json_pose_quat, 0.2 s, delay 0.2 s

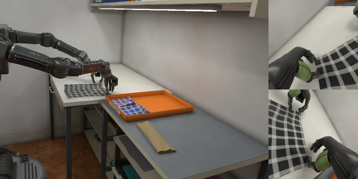R 683 -70 829, 8 -2 -100, 69 72 4, 35, tips 15 22 124, 24 72 125, 6 72 125, -10 40 65, -22 40 58. L 668 174 825, 6 1 -100, -100 0 -6, 34, tips 15 -22 125, 24 -72 125, 6 -71 125, -10 -40 65, -21 -39 59. Base. Camera 190 -1460 1318, 42 86 -30, 91 -42 7
{"right": {"position": [0.683, -0.070, 0.829], "rotation": [0.041, 0.372, 0.927, 0.004], "gripper": 0.035, "thumb": [0.015, 0.022, 0.124], "index": [0.024, 0.072, 0.125], "middle": [0.006, 0.072, 0.125], "ring": [-0.010, 0.040, 0.065], "little": [-0.022, 0.040, 0.058]}, "left": {"position": [0.668, 0.174, 0.825], "rotation": [0.025, -0.706, 0.708, -0.018], "gripper": 0.034, "thumb": [0.015, -0.022, 0.125], "index": [0.024, -0.072, 0.125], "middle": [0.006, -0.071, 0.125], "ring": [-0.010, -0.040, 0.065], "little": [-0.021, -0.039, 0.059]}, "base": [0.000, 0.000, 0.000]}

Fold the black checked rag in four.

{"right": {"position": [0.683, -0.070, 0.836], "rotation": [0.034, 0.378, 0.925, 0.002], "gripper": 0.034, "middle": [0.006, 0.071, 0.125], "ring": [-0.010, 0.040, 0.066], "little": [-0.021, 0.039, 0.060]}, "left": {"position": [0.670, 0.173, 0.833], "rotation": [0.018, -0.706, 0.708, -0.016], "index": [0.023, -0.071, 0.125], "middle": [0.006, -0.072, 0.125], "ring": [-0.010, -0.040, 0.066]}}
